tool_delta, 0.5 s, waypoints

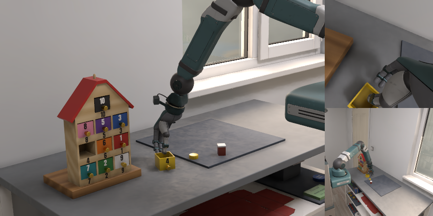R -18 592 1658, -5 90 -44, -41 38 83, 26, tips 15 26 125, 21 67 125, 4 67 125. Base. Camera 638, -1 26 97, 100 3 0

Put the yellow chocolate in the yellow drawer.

R424462455465518486511t500495500i500506500m501506500 B500500500
